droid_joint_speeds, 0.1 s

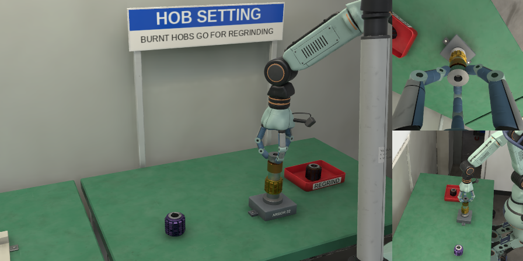R joints -35 5 116 -7 51 -71, 312 222 181, 0 0 -100, -35 94 0, 34, tips 0 -24 146, 22 13 146, -22 13 146. Torso joints 222. Camera -756 785 701, 90 -27 -35, -29 -96 0

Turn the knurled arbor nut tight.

[0.00, 0.01, 0.01, 0.00, -0.01, 2.06, 0.86, 0.000, 0.000, 0.000, 0.000, 0.000, 0.000, 0.000, 0.000, 0.000, 0.000]
